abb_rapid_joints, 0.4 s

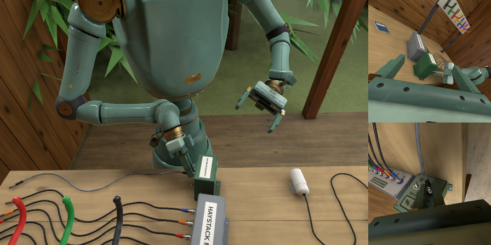R joints 13 37 -61 116 7 -80 37, 380 -148 49, 69 4 -72, -63 53 -57, 14. L joints 9 44 -41 113 124 -22 126, 394 74 194, 45 -89 -12, -79 -45 41, 110. Torso joints 419. Base. Camera 792 -362 694, -66 32 -68, 48 88 -5
T_ROB_R: MoveAbsJ [12.7,36.9,-61.4,116.3,7.3,-80.0,36.5], vmax, fine, tool0;
T_ROB_R: g_MoveTo 14.2;
T_ROB_L: MoveAbsJ [8.8,44.2,-40.6,112.6,124.0,-21.9,125.5], vmax, fine, tool0;
T_ROB_L: g_MoveTo 110.0;
Set_torso [419.0];
Set_base [0.0,0.0,0.0];

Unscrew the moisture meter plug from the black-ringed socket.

T_ROB_R: MoveAbsJ [9.4,29.5,-70.3,102.7,-29.8,-87.7,45.4], vmax, fine, tool0;
T_ROB_R: g_MoveTo 0.0;
T_ROB_L: MoveAbsJ [8.9,44.3,-40.7,112.6,123.9,-21.7,125.6], vmax, fine, tool0;
Set_base [-0.1,-0.2,0.0];
